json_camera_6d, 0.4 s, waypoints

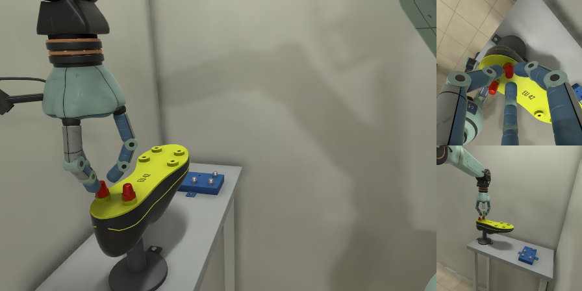R -165 42 398, 2 94 35, 7 -35 93, 19, tips 0 -18 147, 17 6 147, -13 11 146. Base. Camera 368, -3 -94 -34
{"arm": {"position": [-0.165, 0.042, 0.398], "rotation": [-0.997, -0.002, 0.073, 0.070, -0.348, 0.935], "gripper": 0.019, "thumb": [0.000, -0.018, 0.147], "index": [0.017, 0.006, 0.147], "middle": [-0.013, 0.011, 0.146]}, "base": [0.000, 0.000, 0.000]}

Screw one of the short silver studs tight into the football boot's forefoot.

{"arm": {"position": [-0.165, 0.035, 0.396], "rotation": [-0.997, -0.001, 0.073, 0.069, -0.348, 0.935], "gripper": 0.021, "thumb": [0.000, -0.019, 0.147], "index": [0.017, 0.008, 0.147], "middle": [-0.016, 0.010, 0.146]}, "base": [0.000, 0.000, 0.000]}
